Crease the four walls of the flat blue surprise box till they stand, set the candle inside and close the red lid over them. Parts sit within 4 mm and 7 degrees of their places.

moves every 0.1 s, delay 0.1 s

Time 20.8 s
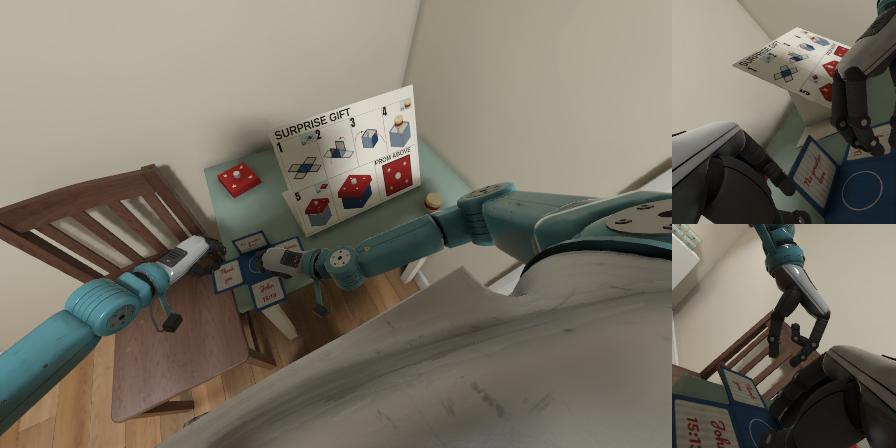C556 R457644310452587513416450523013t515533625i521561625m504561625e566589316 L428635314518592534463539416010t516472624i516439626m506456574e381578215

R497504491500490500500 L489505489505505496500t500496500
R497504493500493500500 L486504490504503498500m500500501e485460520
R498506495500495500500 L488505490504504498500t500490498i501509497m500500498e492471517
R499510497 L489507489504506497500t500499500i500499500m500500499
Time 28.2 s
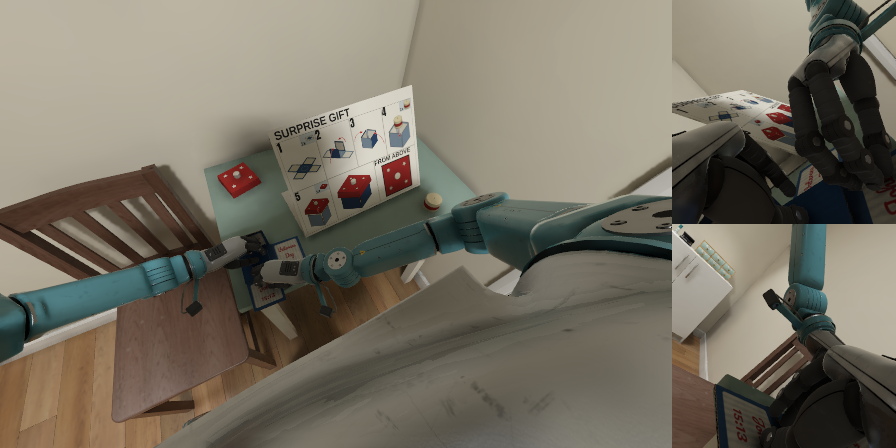C556 R455652306450586506414450510011t515535625i521561625m504561625e564593312 L447648324540587530432550446005t515469625i516440625m506456574e392566254

L493480498500498499500t500499500
L488480495500495498500t500498499
Rt499477502 L484481492501493498500
Rt499477502 L483484489502491497500
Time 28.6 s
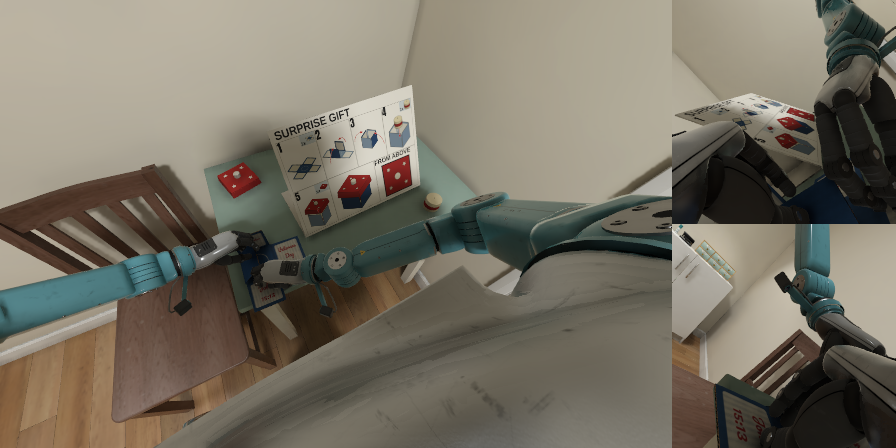C556 R455652306450586506414450510011t515535625i521561625m504561625e564593312 L443639322540586532436551443005t515468625i516440625m506456574e385561248

R499510500 L483489487502491497500
R498507500t499477502 L484493484501492497500
R496504501 L485495485501493498500
R496501501 L485495486501494498500
